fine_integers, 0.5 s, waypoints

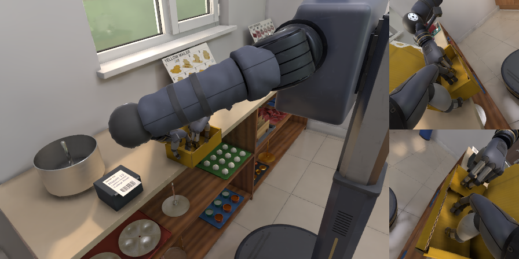R 468 8 798, -1 0 -100, 9 100 0, 38, tips 15 21 125, 24 73 125, 6 74 125, -10 41 66, -22 39 60. L 459 141 835, -1 -13 -99, 0 99 -13, 40, tips 15 -22 124, 24 -76 125, 6 -77 126, -10 -40 66, -21 -39 59. Base. Camera -120 715 1433, 56 -64 -52, -78 -62 -8
46811,769,79757,-1347,-31325,27,3794,1510,2055,12461,2395,7329,12533,612,7371,12537,-990,4058,6634,-2161,3892,5953,45890,14130,83548,-34,-31225,2029,4015,1500,-2178,12441,2398,-7637,12544,621,-7749,12567,-1014,-3988,6638,-2106,-3884,5950,0,0,0

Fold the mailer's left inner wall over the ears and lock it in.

46685,486,78646,-1357,-31212,127,3449,1614,2425,12445,2413,7338,12532,609,7326,12629,-993,4065,6645,-2141,3887,5953,46847,14739,83164,85,-31258,788,3306,1512,-2915,12440,2287,-7620,12541,628,-7711,12577,-1029,-4073,6596,-2074,-3883,5948,-1,3,1
